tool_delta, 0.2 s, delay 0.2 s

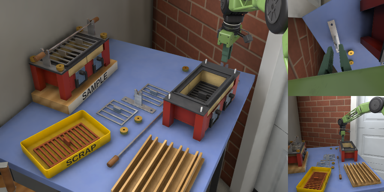R 329 716 1181, 0 100 -1, -57 0 -82, 18. Base. Camera 797, 1 60 80, 100 -1 0

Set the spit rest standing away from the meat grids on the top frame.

R499499521500500500500 B500500500
